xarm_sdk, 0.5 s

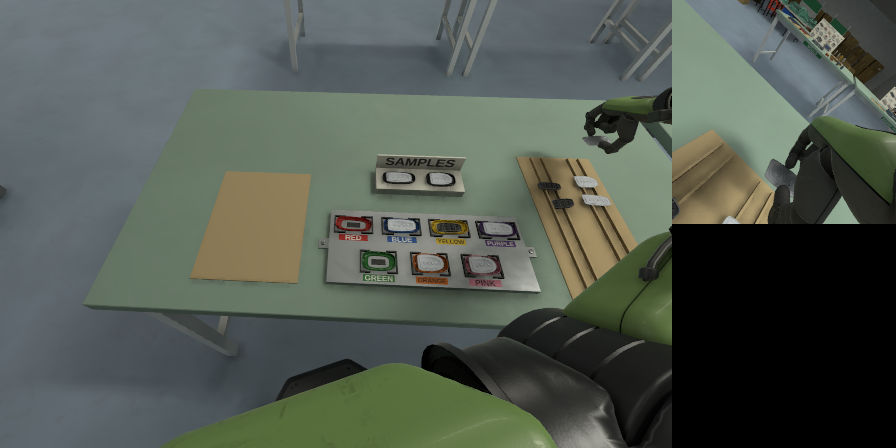R 434 -729 77, -1 -7 -100, 99 -17 0, 13, tips 17 28 106, 17 67 108, 6 44 67, -10 42 59. Base. Camera 117 -21 532, 52 -16 -84, -29 -96 0
arm.set_servo_cartesian([433.8, -728.6, 76.8, -179.9, 4.1, 80.3])
arm.set_gripper_position(112)
arm.move_thumb(16.8, 27.8, 106.1)
arm.move_index(17.2, 67.1, 107.6)
arm.move_middle(6.3, 43.8, 66.9)
arm.move_ring(-10.0, 41.9, 59.3)
base.move(0.0, 0.0, 0.0)

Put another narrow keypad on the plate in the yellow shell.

arm.set_servo_cartesian([432.9, -727.7, 128.0, -179.9, 4.4, 80.1])
arm.set_gripper_position(84)
arm.move_thumb(16.7, 29.7, 105.3)
arm.move_index(17.4, 64.3, 106.5)
arm.move_middle(6.3, 43.8, 67.4)
arm.move_ring(-9.9, 41.9, 59.7)
